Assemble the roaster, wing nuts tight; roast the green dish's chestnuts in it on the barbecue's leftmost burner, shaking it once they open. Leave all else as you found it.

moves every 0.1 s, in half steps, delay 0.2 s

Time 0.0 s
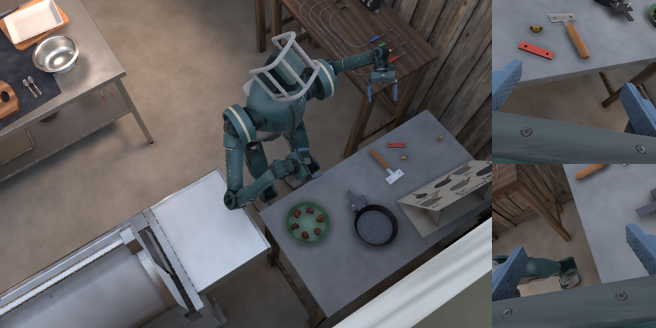C565 R548929451568561540542513410110e463953421 L633947536503550413401492492110e578971600

hold
B498502504
B491508514
B483516527
B475523539
B470527548
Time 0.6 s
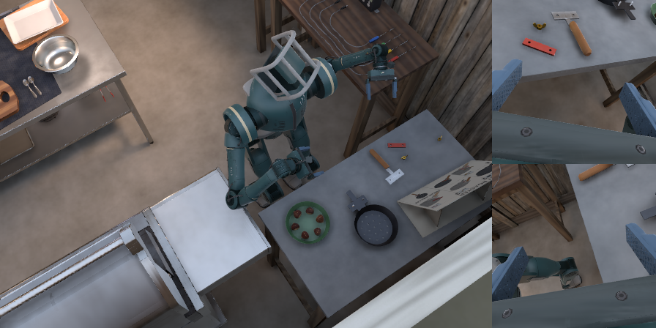C565 R550929455567561542544513411110e465953422 L633947542506550414401492489110e578971603

B467529553
B466530553
B469528549
B474524542
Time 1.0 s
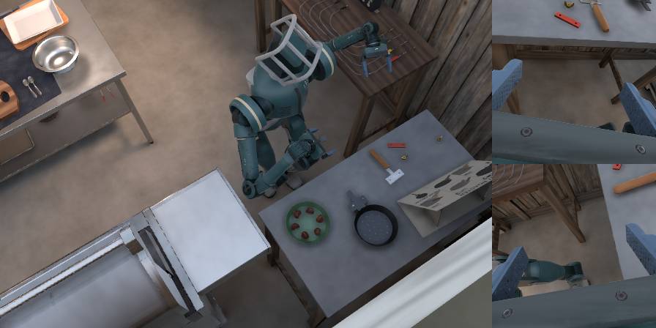C565 R563929480560561552557513419110e483953434 L633948579518550415404492475110e569971629

B480517532
B488510519
hold
hold
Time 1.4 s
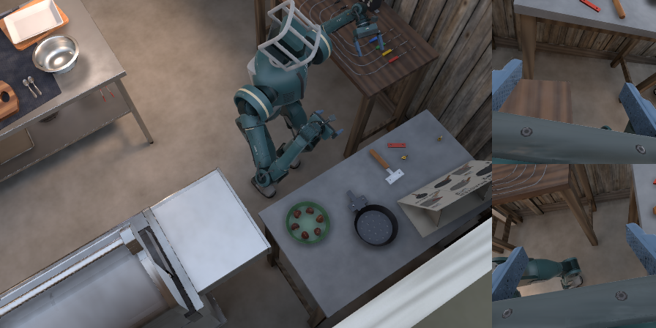C565 R571929502553562558566513426110e498953447 L628948607528549418407492464110e558971652

hold
hold
hold
hold
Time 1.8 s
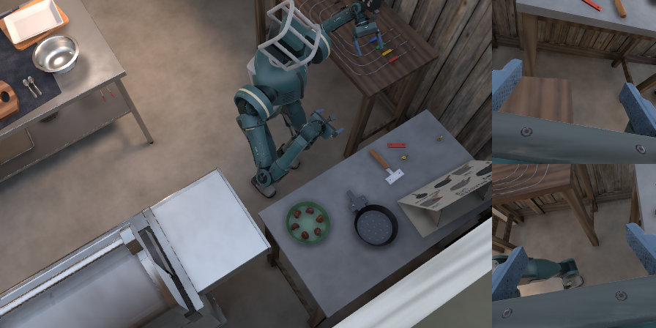C565 R571929502553561558566513426110e499953448 L628947607528550418407492463110e557971653

hold
hold
R503498503502498499500
R506492508506496498500
R510486512513494497500e504502502
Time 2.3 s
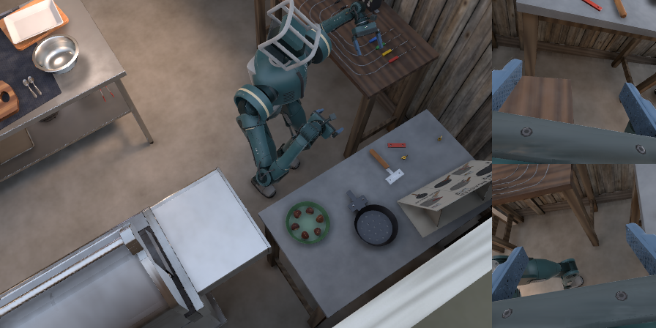C565 R571929502553561558566513426110e499953448 L628948608528550418407492463110e557971653

R514480517519492495500e501502502
R519474520524490491500e505504503
R525464524529488489500e509508508
R529456523537490488500e513506510
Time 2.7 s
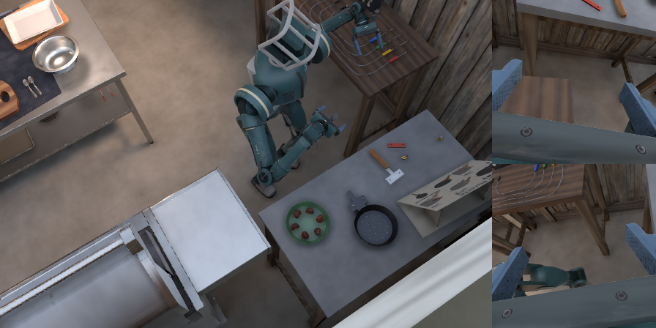C565 R573926505552553567571518432110e500954449 L628947608528550418407492463110e557971653

R537448519543492485500e513508510
R543440511547494484500e515510511
R550434500551498483500e516510513
R559430487557502484500e519510513
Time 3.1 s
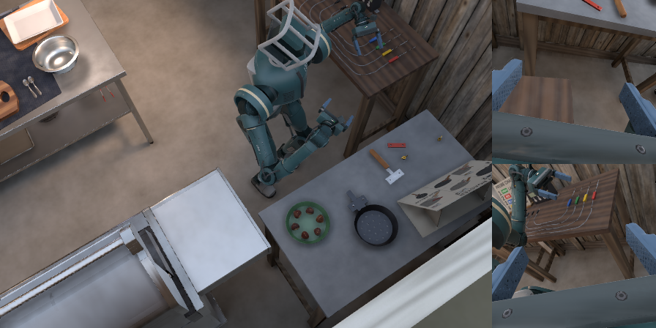C565 R581915510550526583578529444110e502955450 L628948608528550418407492463110e557971653

R568430472560508484500e520510515
R576434457560516484500e521510516
R586444444558524488500e524510516
R594456432556530492500e527506517
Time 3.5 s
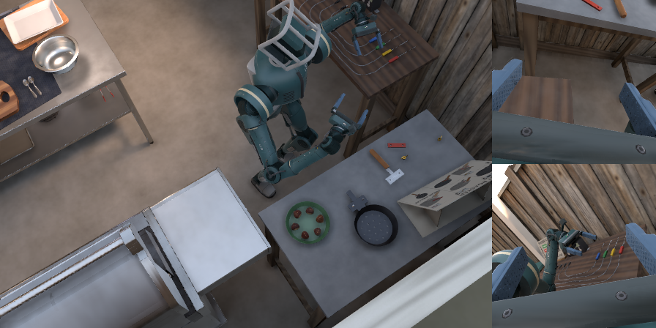C565 R594900506553484583580540456110e507957453 L628947608528550418407492463110e557971653

R600470427551538496500e528502518
R604486424545544501500e530500517
R602504428539546506500e534496516
R601520437531548513500e536492515
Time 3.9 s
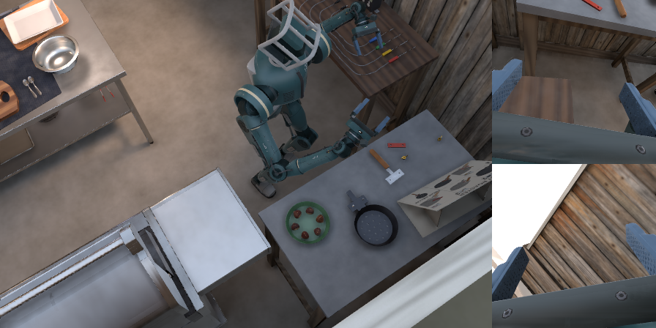C565 R615892491569453555572554456110e513958457 L628947608528550418407492463110e557971653

R597536445524548519500e536486515
R591548453516548526500
R584564464510548534500e537480516
R574572473502546537500e537480516
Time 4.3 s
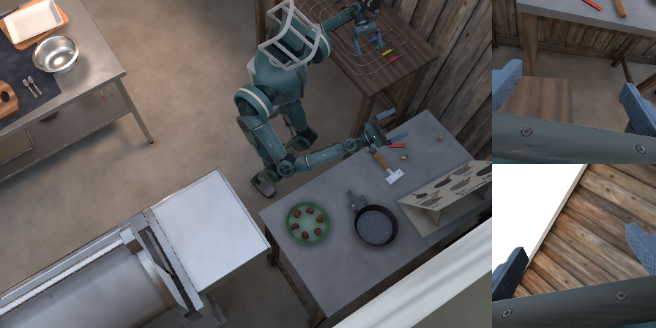C565 R636897477587453517549570448110e520956460 L628947608528550418407492463110e557971653

R560582479497544544500e537478516
R548590483493540548500e536476515
R535594489490536550500e534476516
R522598492487534553500e533476517
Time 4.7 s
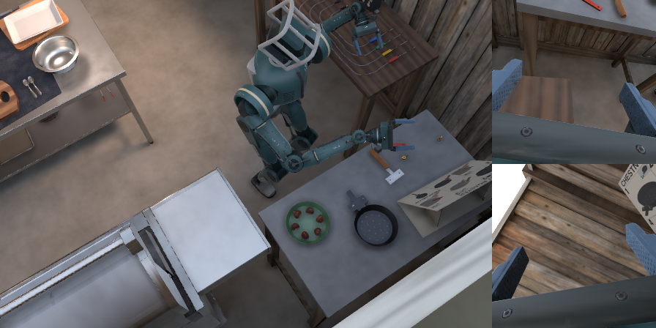C565 R651914471597480485507579439110e529952464 L628948608528550418407492463110e557971653

R507594496484530555500e530476517
R495590497484526555500
R485584497485522554500
R479574499484518552500
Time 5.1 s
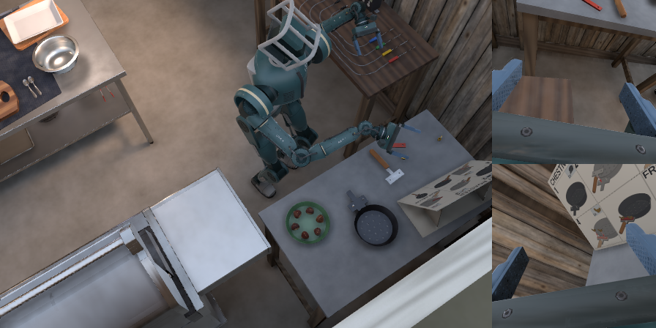C565 R655935470591515462462566435110e535947468 L628948608528550418407492463110e557971653

R472566500485516551500
R467556501486514548500
R464548501486512543500
R466538500488510539500
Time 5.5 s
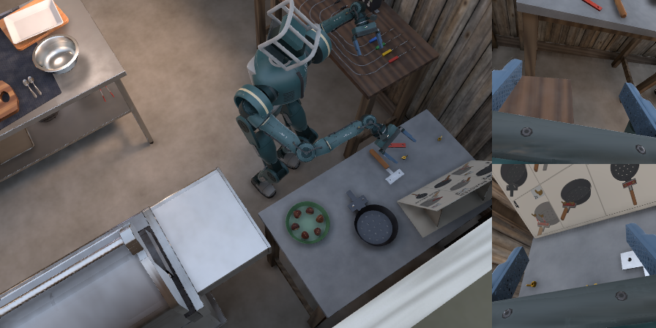C565 R650950469574542447433538436110e540943471 L628948608528550418407492463110e557971653

R469530500490508535500e513482510
R473522502490506529500e511482507
R474518500492506522500
R480514501496504517500
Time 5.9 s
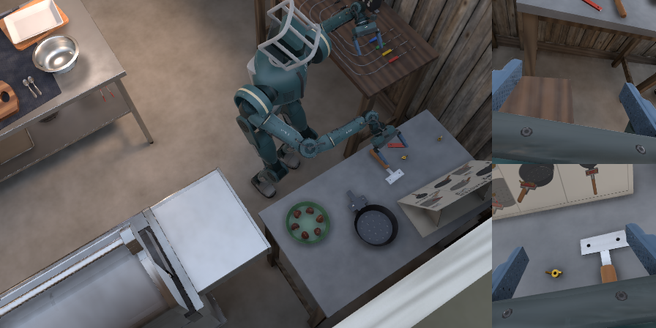C565 R643958470556555438422511439110e544940474 L628947608528550418407492463110e557971653

R488508502497502513500
R496502501
hold
hold
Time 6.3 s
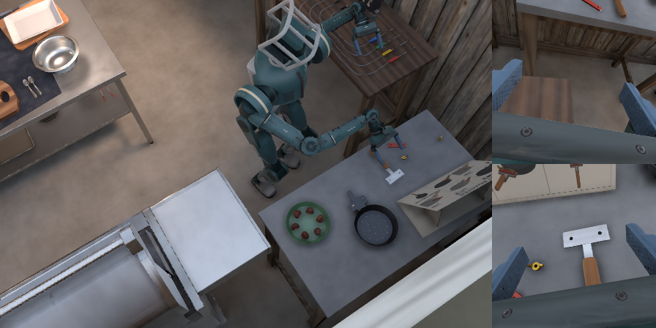C565 R639960470548559435420500441110e545939475 L628948608528550418407492463110e557971653

hold
hold
R500500497
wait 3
R498538501500502500460
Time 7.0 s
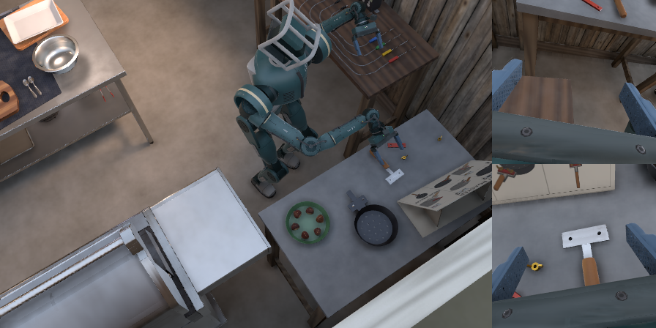C565 R639960469548559435419500441110e545939475 L628947608528550418407492463110e557971653

R498572501500502500460
R498556501500500500460
R501518502500500500460
R500500500500500500460
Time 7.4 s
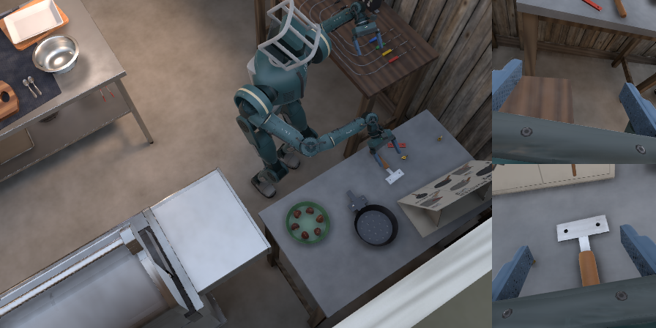C565 R639970470547559434419500441094e544942477 L628948608528550418407492463110e557971653

R500500500500500500463
hold
hold
hold
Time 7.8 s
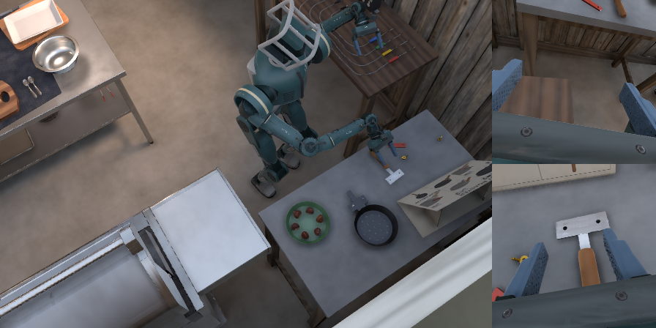C565 R639970470547559434419500441058e544943477 L628948608528550418407492463110e557971653

hold
R496534493
R494564484500502500500
R494566487
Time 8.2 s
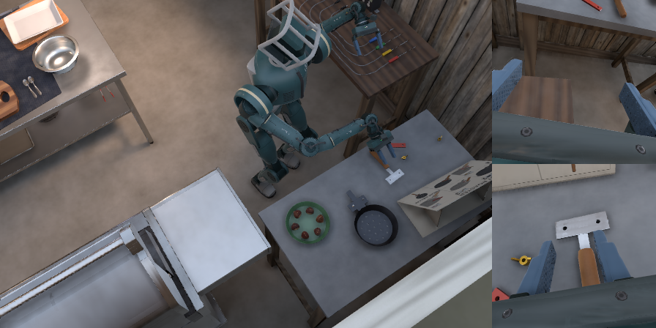C565 R639971470548559434419500441044e544943477 L628947608528550418407492463110e557971653

R499546496
R498524501
R498508501
hold
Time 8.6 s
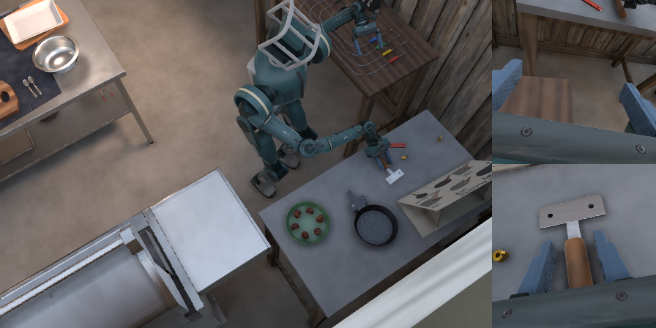C565 R638983467547559434418500442044e542948478 L628948608528550418407492463110e557971653

R500500500501500502460
R500500500500500500460
R500500500500500500460
R500500500500500500466
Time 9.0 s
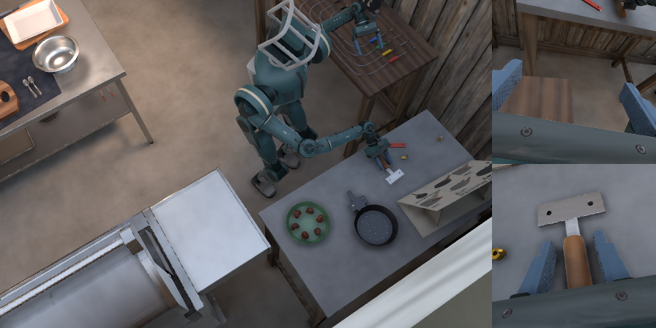C565 R638984467547559434418500442038e542948478 L628948608528550418407492463110e557971653

hold
hold
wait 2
R500476500 L524508454503504500488
R499452498 L547514406504510499500
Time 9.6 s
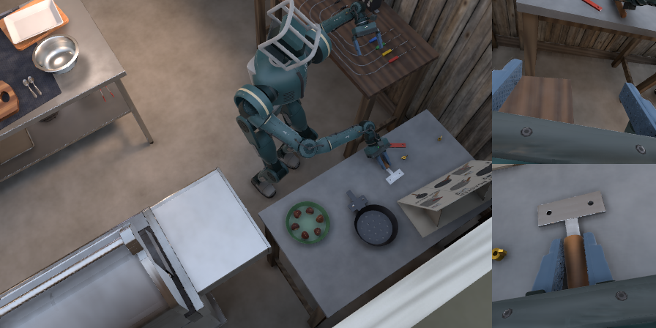C565 R638984467547559434418500442023e542948478 L628948608528550418407492463110e557971653

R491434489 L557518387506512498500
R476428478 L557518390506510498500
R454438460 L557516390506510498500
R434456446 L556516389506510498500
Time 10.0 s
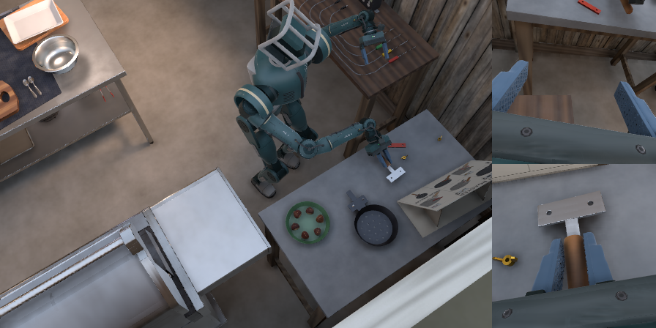C565 R637975467547559434418500442023e542945475 L636950592524552418405494469098e568970654

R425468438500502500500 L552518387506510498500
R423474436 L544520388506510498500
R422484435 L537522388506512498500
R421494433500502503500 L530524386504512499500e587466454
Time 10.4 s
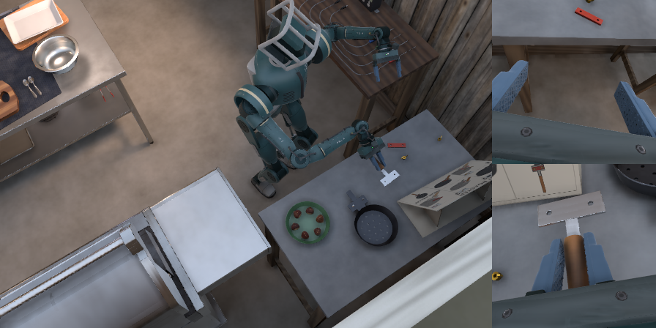C565 R625964456547559434418501442023e532944462 L648954568517556419403496477098e588962653

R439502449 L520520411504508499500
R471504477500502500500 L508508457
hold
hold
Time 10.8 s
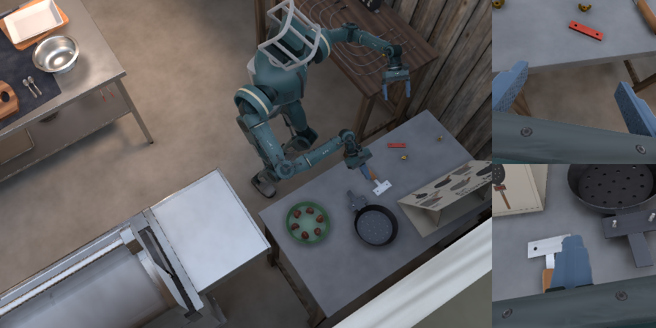C565 R609962443546559434418500443000e516944450 L655959545511559420401498485098e606955644

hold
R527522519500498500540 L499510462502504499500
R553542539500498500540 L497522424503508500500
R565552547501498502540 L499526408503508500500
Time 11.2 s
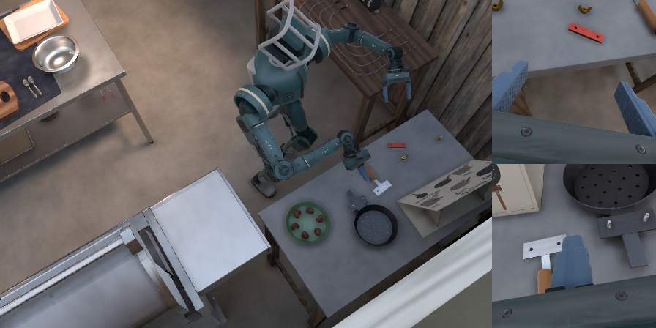C565 R608962443546559433418500443000e516944450 L655959544511559420401498485098e607955644

R560546544500498500532 L497526409504508499500
R534528529 L495524410503510497500e522526411
L497526409503510497500
L496526407502508499500
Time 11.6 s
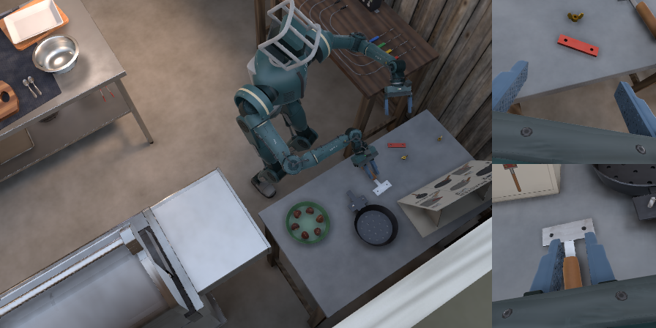C565 R620971452547559434418500442030e526947459 L654965526506562421400499491098e614958629

R500500500500498500500 L497524409503508500500
L498524410504508499500
L498524416503508497500
L498516447
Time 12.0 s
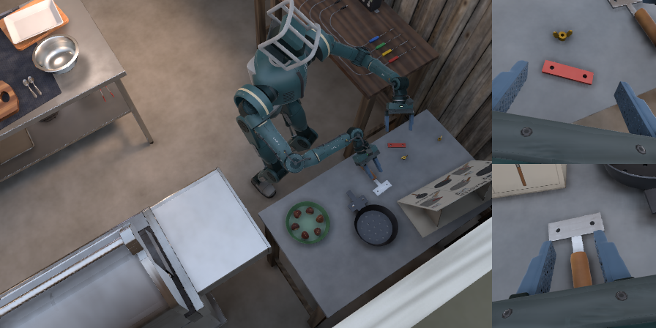C565 R622973453547559434419500442044e527948460 L654970506501563422400499498098e618962610

L499504483500502500500
hold
hold
L500502500
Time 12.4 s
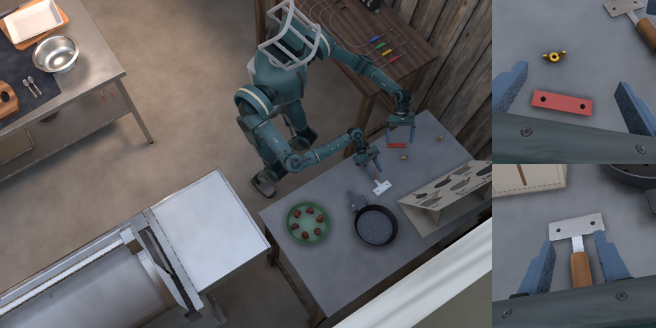C565 R622973453547559434419500441044e527948460 L653974494498564424400500502098e619961599

hold
hold
L500502500
hold
hold
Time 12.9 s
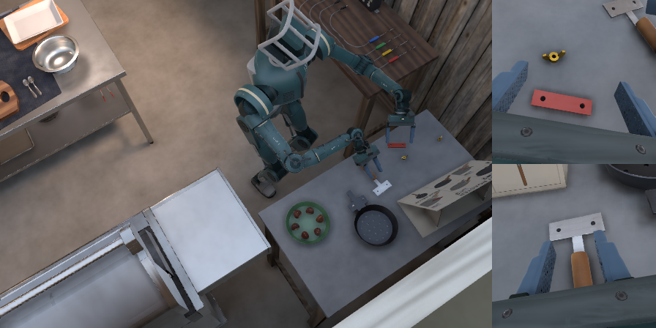C565 R622973453547559434419500441044e527948460 L653974495498564423400500502098e619961599

hold
R500528500500502500500
R501554502500504500500
R500556503
R501540502
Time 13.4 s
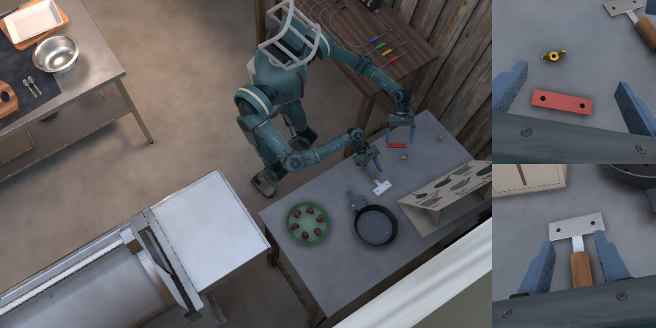C565 R622975453547559434419500442044e527948461 L653974495498564423400500502098e619962599

R500522500
hold
hold
R500500500500500500460
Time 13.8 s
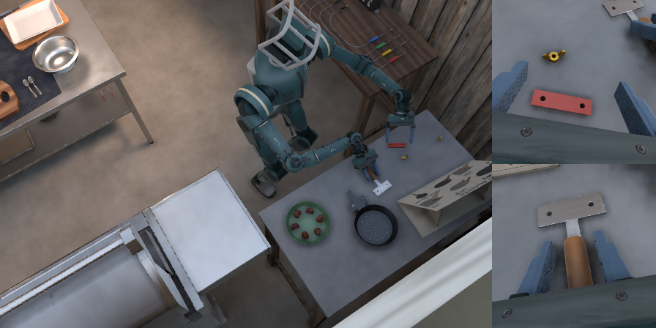C565 R622984453546559434418500443044e527952463 L653974495498564423400500502098e619962599

R500500500500500500460
R500500500500500500460
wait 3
R500500500500500500462
hold
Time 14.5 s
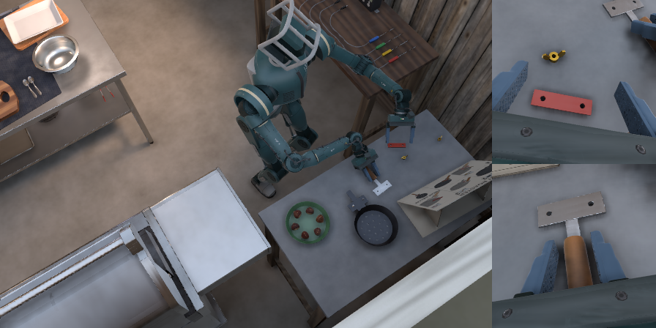C565 R622984453546559434418500443033e527952463 L653974495498564423400500502098e619962599

hold
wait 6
R500500503
hold
hold
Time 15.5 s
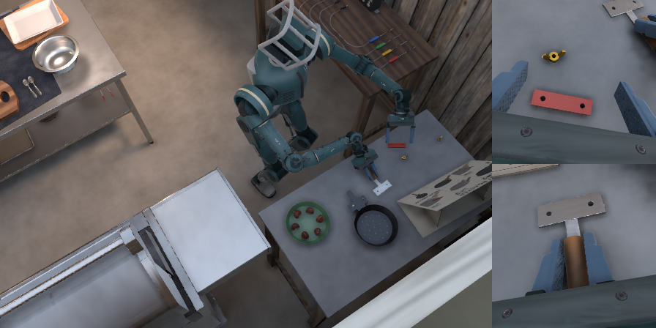C565 R622984453546559434418500443023e527952463 L653974495498564423400500502098e619962599

R500500500
R500496500
R499478498
R499454496
R488436489
R475432479
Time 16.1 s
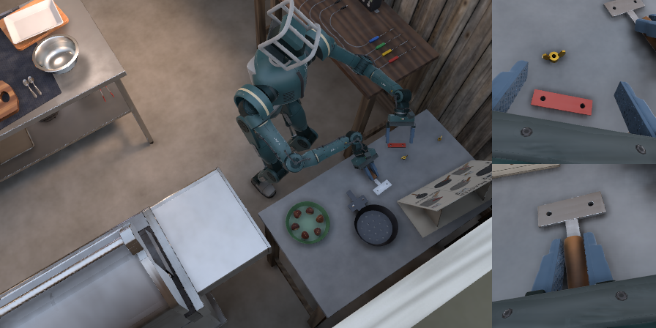C565 R622982454546559434418500443023e527951462 L653974495498564423400500502098e619962599

R452448462
R431470445500502500500
R419482437 L500500500
R418484436
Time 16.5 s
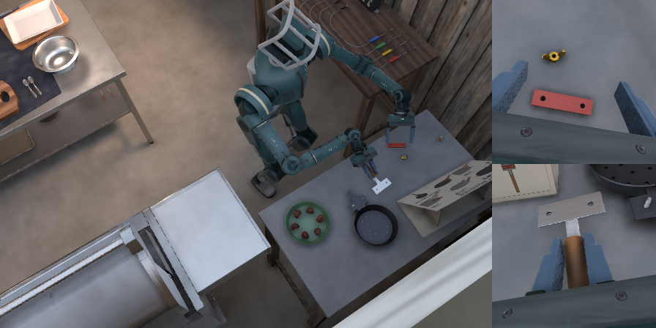C565 R616969449546559434418500443023e523947456 L653974495498564423400500502098e619962599

R419484437500502500500
R426486442
R454490463
hold
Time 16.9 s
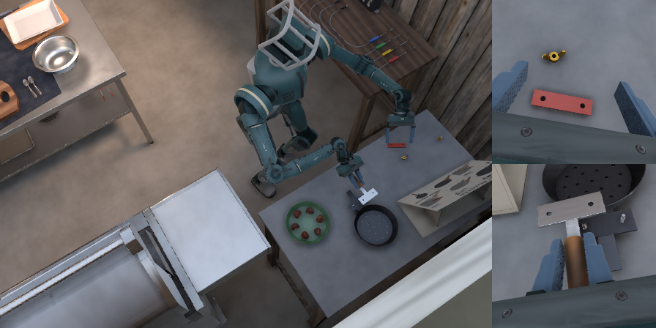C565 R599965435546559433417500444023e504945446 L653974495498564423400500502098e619962599

R500500500
hold
R498502501
R495518509500502500500
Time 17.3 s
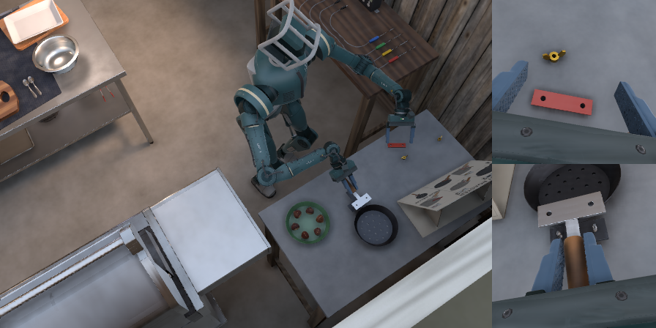C565 R593964431545559433417500444023e498944443 L653974495498564423400500502098e619962599

R491532518500504500500
R492526515500504500500
R497510505
R500508500
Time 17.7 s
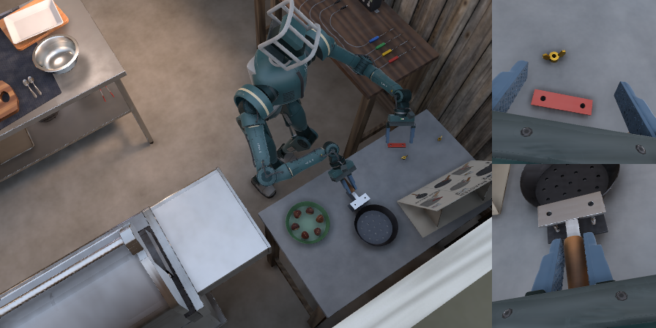C565 R592968433544559433416500445023e497946444 L653974495498564423400500502098e619962599

R500516500
R500520500
R500518500
R500518500
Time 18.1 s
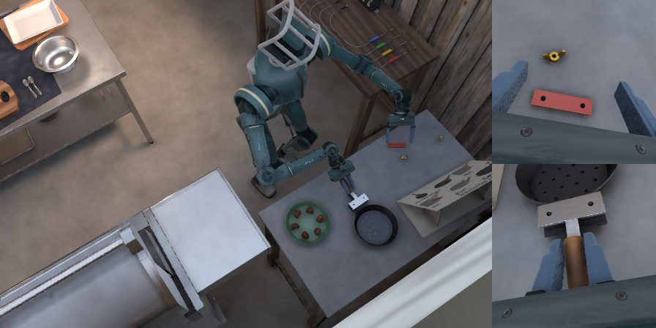C565 R591971433544559432416500446023e497947445 L653974495498564423400500502098e619962599

R500518500
R498512501
hold
hold
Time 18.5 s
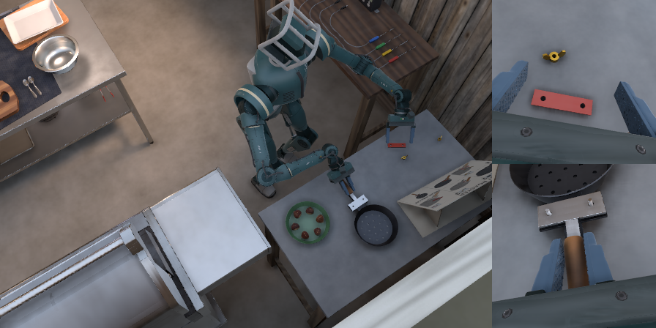C565 R591975433544559432416500446023e497949445 L653974495498564423400500502098e619962599

R500500500
R500500500500500500517
hold
hold
hold
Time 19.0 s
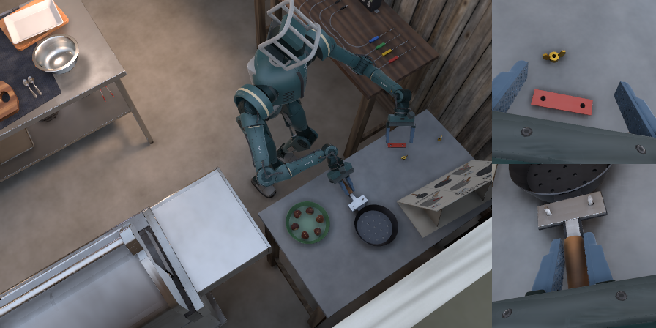C565 R591976433544559432416500446023e497949445 L653974495498564423400500502098e619962599

R500496500 L501504502
R500476500 L505530509
R502454499 L507556515
R502444499 L505558512
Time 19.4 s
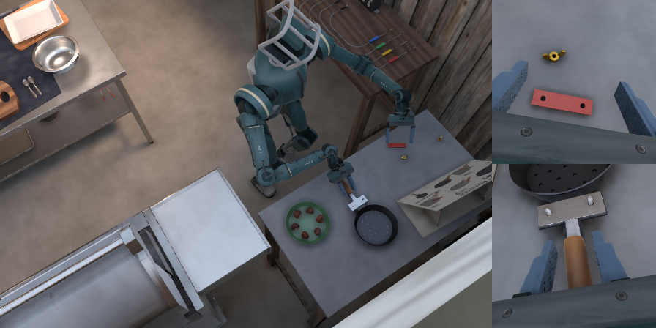C565 R591975433544559432416500446040e497949445 L653974495498564423400500502098e619962599

R500446500 L501542504
R498466501 L500524500
R500488500
hold
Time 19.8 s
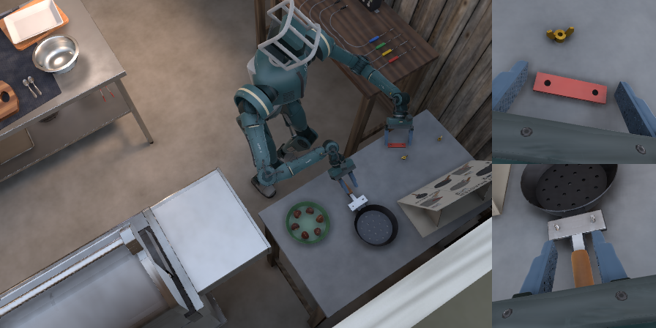C565 R591965433544559432416500446040e498945444 L654985497498564423400500502098e616965601

L500500500500500500460
L500498500500500500460
L500500500500500500460
L500500500500500500460
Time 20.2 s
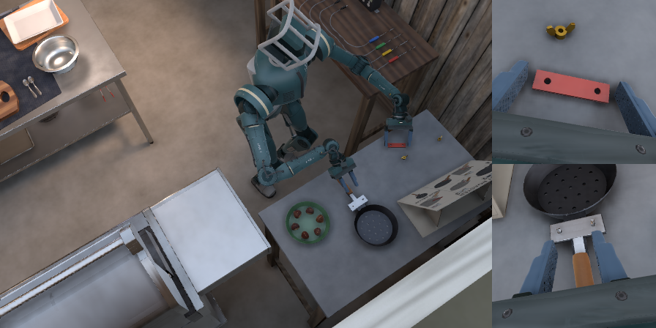C565 R591963433544559432416500446040e498944444 L654986497498564423400500502094e616965601

L500500500500500500490
L500500500500500500490
L500500500500500500490
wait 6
L500498500
hold
hold
L500476500
L500452500e507492496
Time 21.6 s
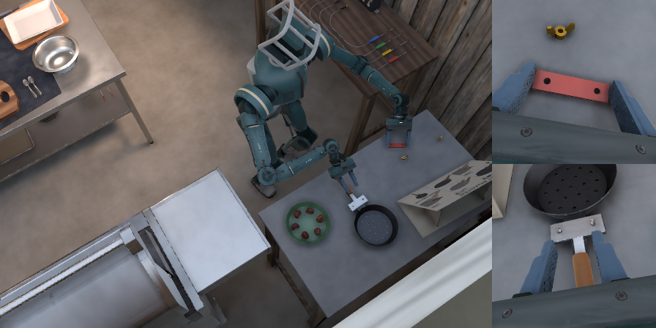C565 R591963433544559432416500446040e498944444 L654986497498564423400500502083e616965601

L500424500
L497408500
L500398500
L498406501
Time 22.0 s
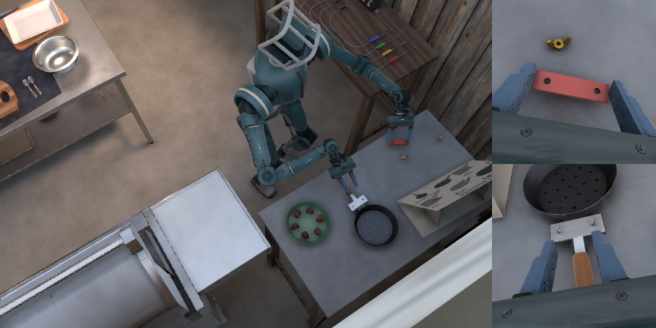C565 R591963433544559432416500446040e498944444 L654977497498564423400500502083e618963600

L500440500
hold
L500500500
hold
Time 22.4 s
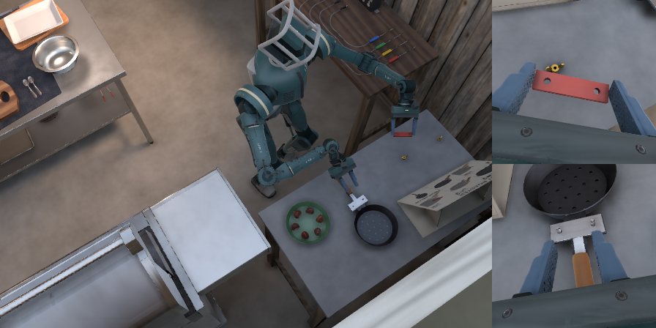C565 R591963433544559432416500446040e498944444 L654958497498564423400500502083e623956598

B500500499
B502499492
B506498479
B510496463
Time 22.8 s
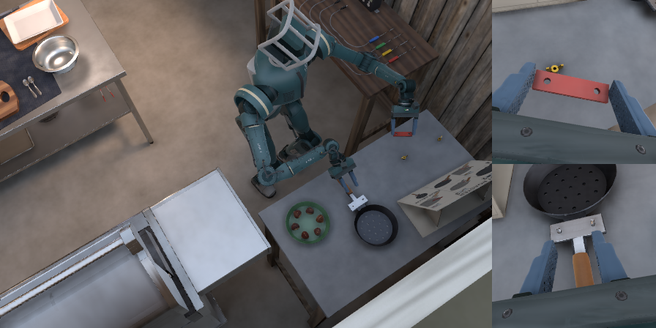C565 R591963433544559432416500446040e498944444 L654958497498564423400500502083e623956598

B513495450
B516494440
B518493433
B518492429
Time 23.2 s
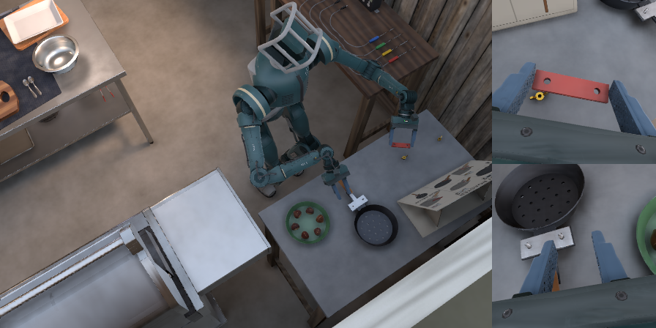C565 R579963422537559428411500455040e488944442 L648958479490564424401500512083e627956583

B518492430
L498498501499500498500 B517493434
B515494442
B512496452
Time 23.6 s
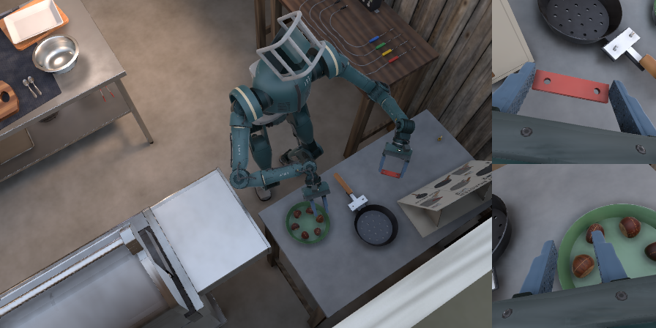C565 R551963403521559422403500474040e466944441 L631958444475564428406500533083e632956550

B509497466
B505498481
hold
hold
